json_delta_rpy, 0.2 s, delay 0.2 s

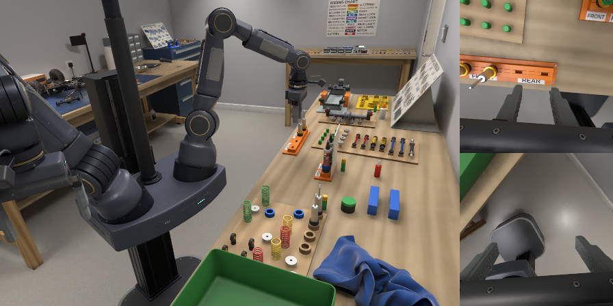R 310 -378 255, 0 1 -100, -39 -92 -1, 110. L 235 543 145, 0 0 -100, 31 -95 -1, 39. Base. Camera 854 -449 589, -64 62 -45, 72 69 -7

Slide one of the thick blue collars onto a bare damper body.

{"right": {"position": {"x": -0.1, "y": -0.4, "z": -0.1}}, "left": {"position": {"x": 18.0, "y": -42.0, "z": 0.0}}}
